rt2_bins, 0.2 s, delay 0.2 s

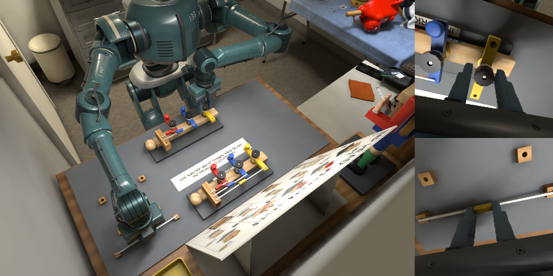R 612 -423 901, 1 0 -100, 1 100 0, 25. L 339 -33 966, 1 1 -100, -7 100 0, 33. Base. Camera 895 -431 1699, -48 36 -80, 58 82 2

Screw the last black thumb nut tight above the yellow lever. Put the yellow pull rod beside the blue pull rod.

0 128 128 128 128 128 128 255 129 128 128 128 128 218 178 128 128 128
